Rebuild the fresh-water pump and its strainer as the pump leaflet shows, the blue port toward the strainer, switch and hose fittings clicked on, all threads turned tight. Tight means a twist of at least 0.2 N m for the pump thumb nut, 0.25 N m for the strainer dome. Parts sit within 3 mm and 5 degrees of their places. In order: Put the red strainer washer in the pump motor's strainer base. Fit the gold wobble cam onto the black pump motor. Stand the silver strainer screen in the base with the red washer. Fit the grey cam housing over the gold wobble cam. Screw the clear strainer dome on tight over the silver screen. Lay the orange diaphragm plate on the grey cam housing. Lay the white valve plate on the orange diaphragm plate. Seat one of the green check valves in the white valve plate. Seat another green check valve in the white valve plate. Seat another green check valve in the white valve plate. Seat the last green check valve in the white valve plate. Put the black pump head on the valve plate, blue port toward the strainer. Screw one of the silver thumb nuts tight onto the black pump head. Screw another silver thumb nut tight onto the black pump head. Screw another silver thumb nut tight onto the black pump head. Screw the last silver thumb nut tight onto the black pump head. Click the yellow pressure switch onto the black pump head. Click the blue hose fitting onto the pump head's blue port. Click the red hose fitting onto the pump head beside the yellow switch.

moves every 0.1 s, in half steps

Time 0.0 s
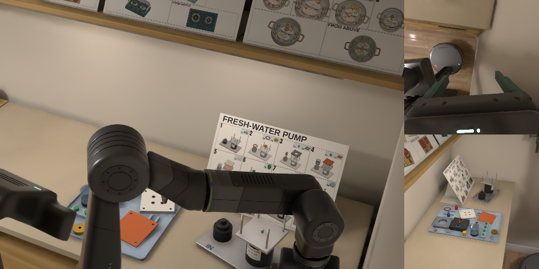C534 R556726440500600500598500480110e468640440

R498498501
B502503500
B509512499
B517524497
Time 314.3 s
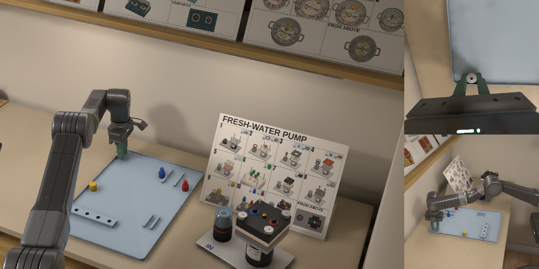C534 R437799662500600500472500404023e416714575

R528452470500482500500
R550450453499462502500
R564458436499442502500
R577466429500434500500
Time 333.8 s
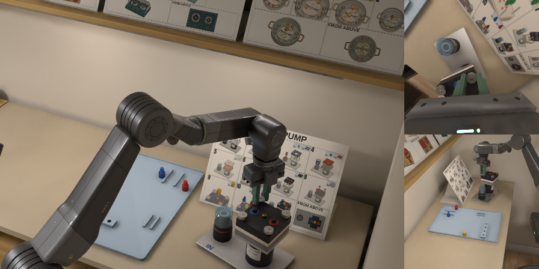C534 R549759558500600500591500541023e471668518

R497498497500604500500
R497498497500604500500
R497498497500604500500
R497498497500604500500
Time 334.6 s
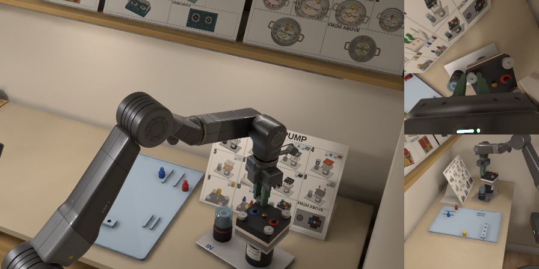C534 R549759558500600500543500410023e471668518

R494498498500604500500
R494498498500604500500
R494498498499604502500
R496498499499604502500
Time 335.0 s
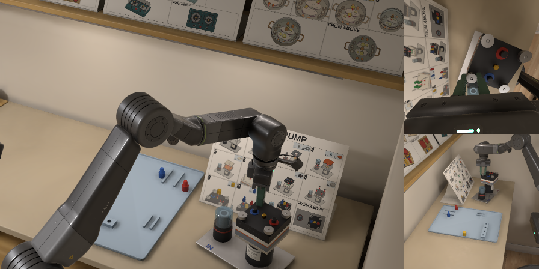C534 R549759558500600500468500405023e471668518

R496498499500604500500
R496498499500604500500
R496498499500604500500
R496498499500606500500
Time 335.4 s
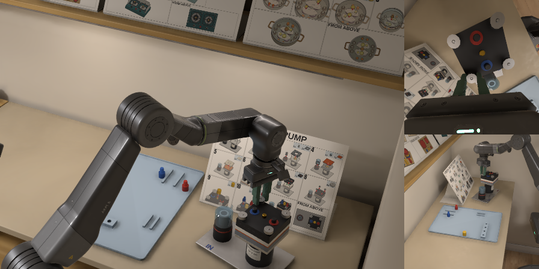C534 R549760558500600500411500455023e471668519

R496498499500606500500
R496498499500604500500
R496498499500604500500
R496498499500596500510
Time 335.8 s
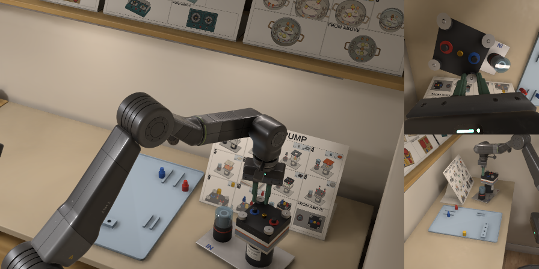C534 R549760558500600500405500531023e471668519

R496498499500560500500
R496498499500522500500
hold
hold
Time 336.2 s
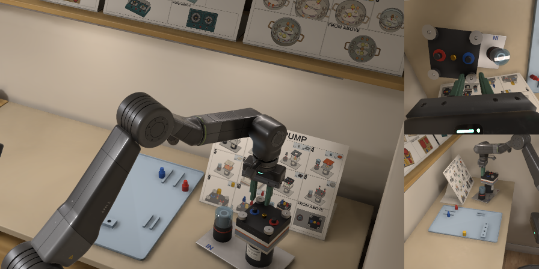C534 R549760558499600500412500547033e471668519

hold
R499498498500492500500
R499498498501454498500
R499498498501412498500
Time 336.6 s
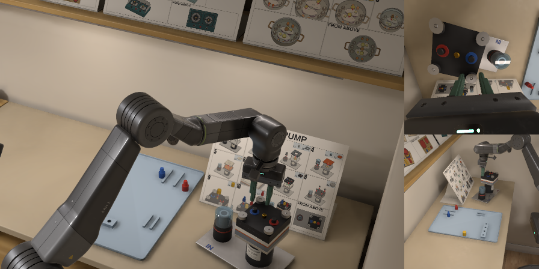C534 R549760558500600500403500526033e471668519

R496498499500392500500
R498498499500388500500
R498498499500388500500
R497498497500388500500
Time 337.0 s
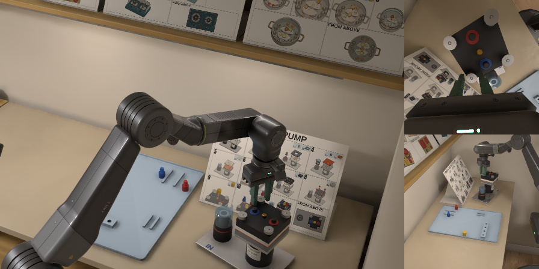C534 R549760558500600500416500446033e471668519

R497498497500388500500
R498498499500388500500
R498498499500390500500
R496498499500390500500
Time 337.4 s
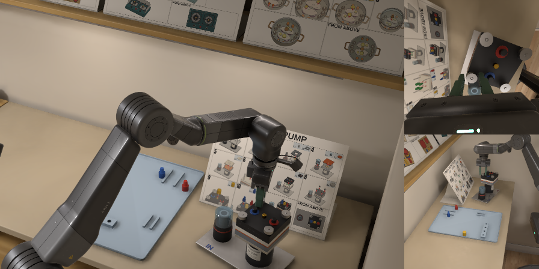C534 R549760558500600500483500401033e471668519

R497498497500388500500
R499498498500388500500
R499498498500388500500
R498498499500388500500
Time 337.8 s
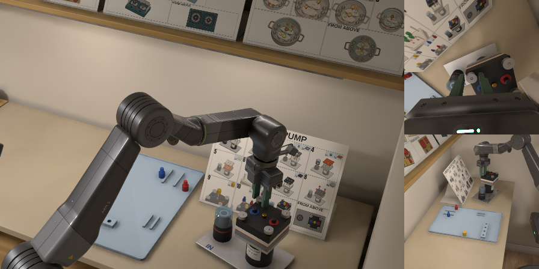C534 R549760558500600500562500421033e471668518

R496498499500388500500
R496498499500388500500
R497498497500388500500
R499496498500388500500
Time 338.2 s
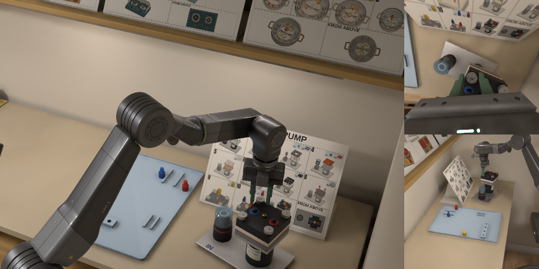C534 R549760558500600500600500493033e471668519

R499498498500388500500
R498498499500388500500
R496498499501388498500
R496498499502388499500
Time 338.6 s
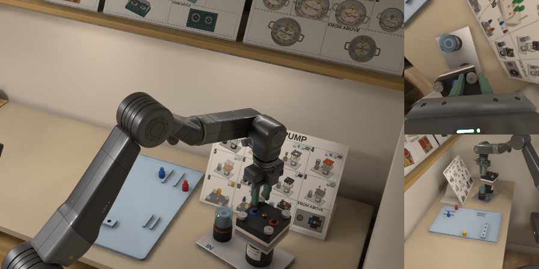C534 R549760558500600500572500569033e471668519

R497498497500388500500
R499498498500388500500
R498498499500388500500
R498498499500396500467
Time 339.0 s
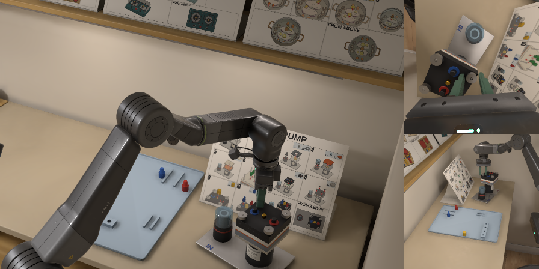C534 R549760558500600500498500600033e471668519

R496498499500434500500
R497498497500474500500
hold
hold
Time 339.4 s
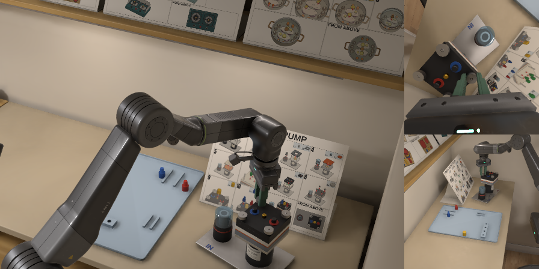C534 R549760558499600499477500597023e471668519

R498496499
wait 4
R498498499501546498500
R498498499501592498500
R498498499500610500500
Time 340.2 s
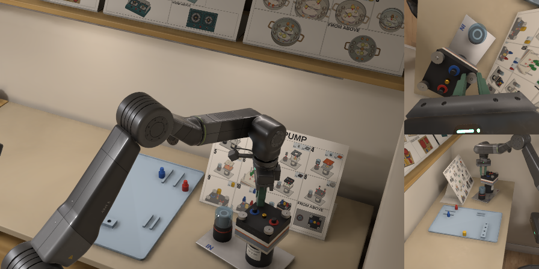C534 R549760558500600500511500599023e471668519

R499498498500610500500
R499498498500612500500
R499498498500612500500
R499498498500612500500
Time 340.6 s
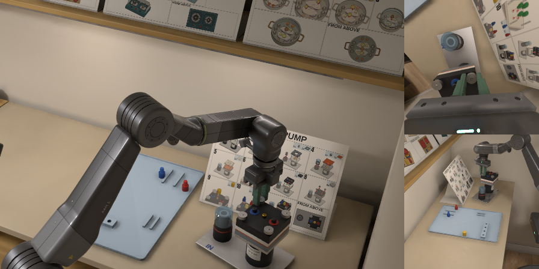C534 R549760558500600500580500560023e472668519

R497498497500612500500
R497498497500612500500
R497498497500612500500
R497498497500612500500
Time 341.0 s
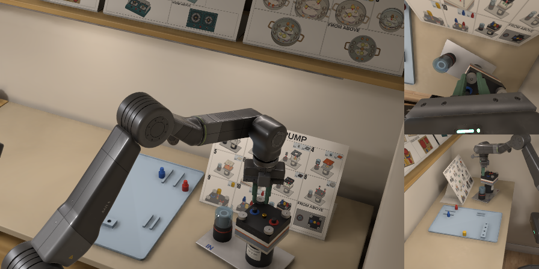C534 R549760558500600500598500481023e471668518

R497498497500612500500
R497498497500612500500
R495498497500612500500
R495498497499614502500
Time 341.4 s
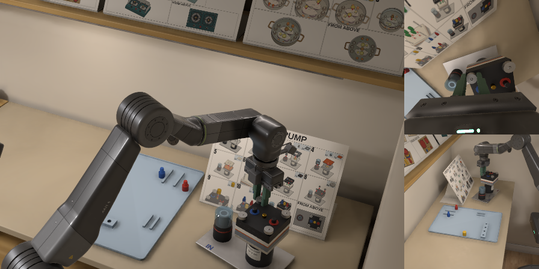C534 R549760558500600500551500414023e471668518

R495498497499612502500
R496498499500612500500
R496498499500612500500
R496498499500612500500
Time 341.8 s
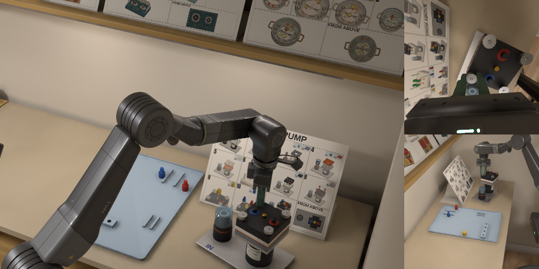C534 R549760558500600500471500404023e471668518

R496498499500612500500
R496498499499612502500
R496498499499612502500
R496498499500612500500
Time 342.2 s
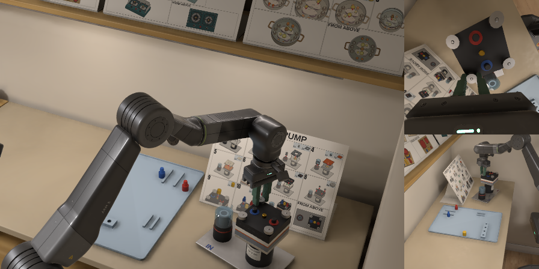C534 R549760558500600500409500458023e472668519

R496498499500612500500
R496498499500612500500
R496498499500606500510
R496498499500566500500
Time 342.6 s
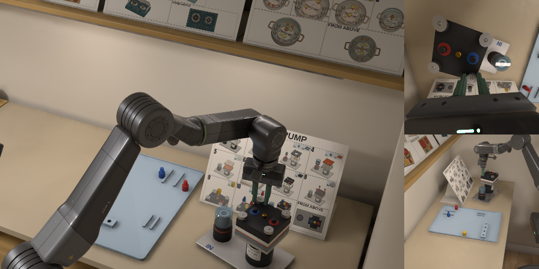C534 R549760558500600500407500537023e471668519

R496498499500524500500
hold
R499498498500492500500
R499498498500454500500
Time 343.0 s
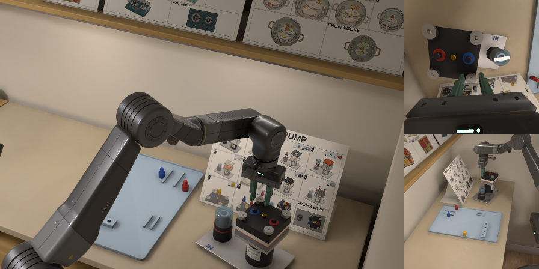C534 R549760558500600500411500545033e471668519

R499498498500412500500
R498498499500392500500
R496496499500388500500
R496496499502388501500
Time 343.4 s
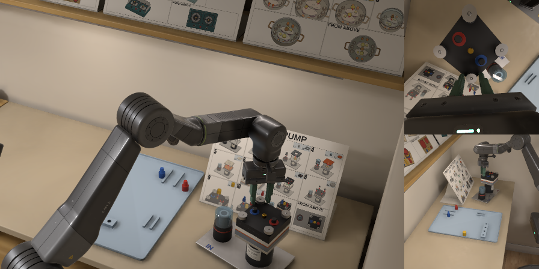C534 R549760558500600500403500474033e472668519

R499498498502388501500
R499498498500388500500
R498498499501388498500
R496498499500388500500
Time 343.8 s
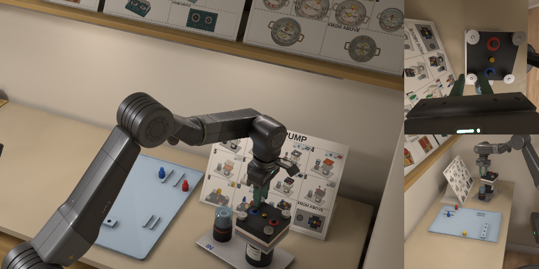C534 R549760558500600500455500411033e471668519

R497498497500388500500
R499498498500388500500
R499496498500388500500
R496498499500388500500
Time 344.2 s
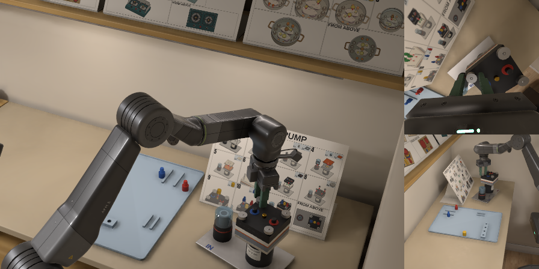C534 R549760558500600500536500407033e472668519

R496498499500388500500
R496498499500388500500
R499498498500388500500
R499498498500388500500
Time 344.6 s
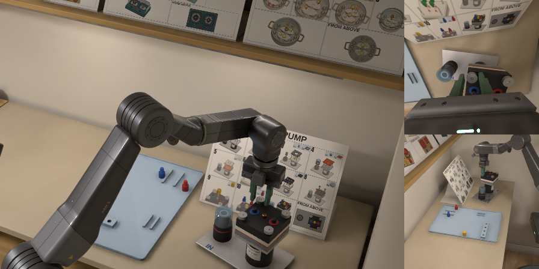C534 R549760558500600500593500464033e472668519

R498496499500390500500
R496496499502390501500
R496498499502388501500
R499498498501388498500
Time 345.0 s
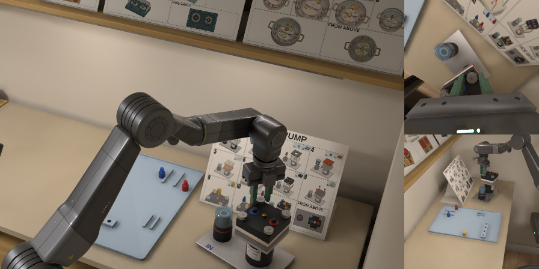C534 R549760558499600500590501544033e472668518

R499498498501388498500
R496498499500388500500
R496498499500388500500
R498498499500388500500
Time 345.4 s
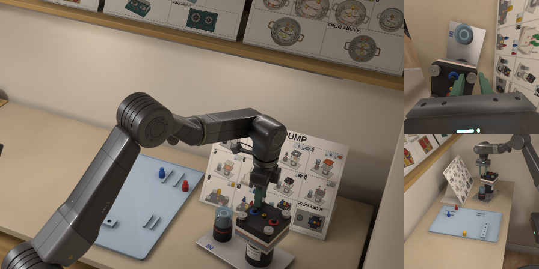C534 R549760558500600500528500596033e471668519

R499496498500396500467
R499498498500432500500
R497498497502472499500
hold
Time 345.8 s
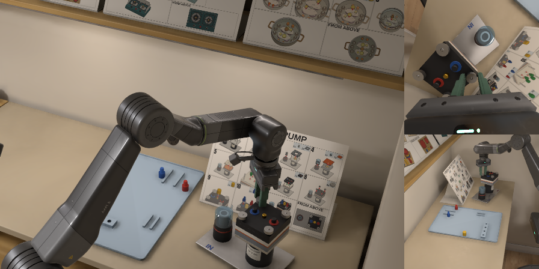C534 R549760558500600500476500597024e471668518

R496498499500500500500
hold
hold
hold
hold
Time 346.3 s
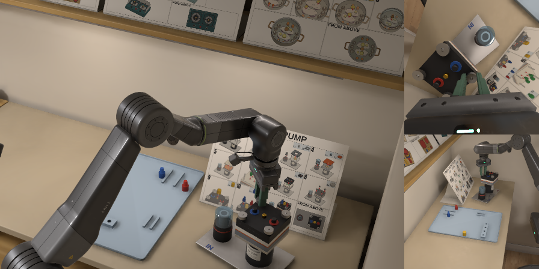C534 R549760558500600500476500597023e471668519

R496498499500542500500
R496498499500586500500
R496498499500602500500
R496498499500602500500
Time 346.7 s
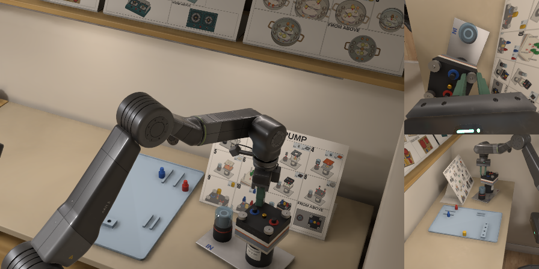C534 R549760558500600500535500594023e471668518

R496498499500602500500
R497498497500604500500
R497498497500604500500
R497498497500602500500
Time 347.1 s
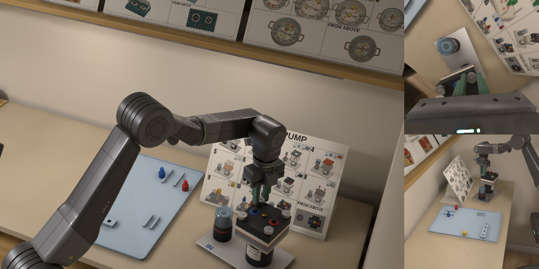C534 R549760558500600500590500544023e471668518

R497498497500602500500
R496498499500604500500
R496498499500604500500
R496498499500602500500
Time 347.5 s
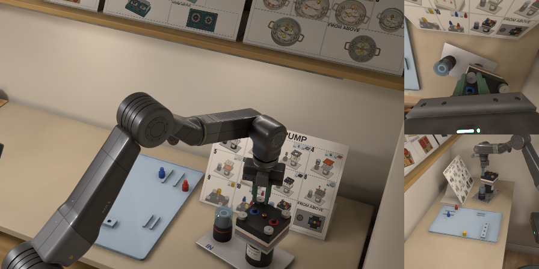C534 R549760558500600500595500469023e471668519

R497498497500602500500
R497498497500602500500
R497498497500604500500
R496498499500604500500
